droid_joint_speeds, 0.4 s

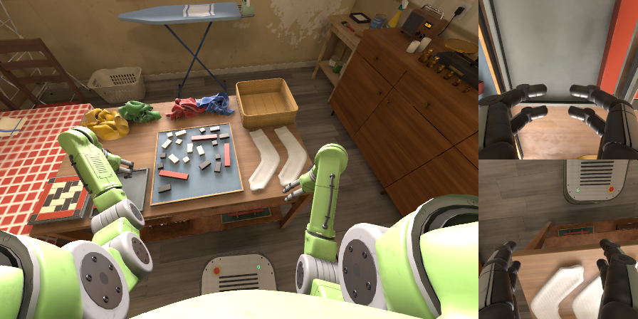R joints 17 -37 61 92 66 -155 -41, 359 -285 72, 0 0 -100, 0 100 0, 126, tips 18 -74 147, 18 74 147, -18 74 147, -18 -74 147. L joints 34 22 21 64 133 132 12, 515 480 48, 5 1 -100, -7 100 0, 31, tips 18 23 131, 18 -24 130, -18 -23 131, -18 23 131. Torso joints 692. Base. Camera 103 -4 745, 55 -4 -84, -8 -100 0

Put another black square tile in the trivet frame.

[0.00, 0.00, 0.00, 0.00, 0.00, 0.00, 0.00, 0.00, 0.000, 0.000, 0.000, 0.000, 0.000, 0.000, 0.000, 0.000, 0.000, 0.000, 0.000, 0.000, -0.40, 0.16, -0.15, -0.05, 0.14, -0.23, 0.53, 0.76, 0.000, 0.000, 0.000, 0.000, 0.000, 0.000, 0.000, 0.000, 0.000, 0.000, 0.000, 0.000, 0.000, 0.000, 0.000, 0.000]
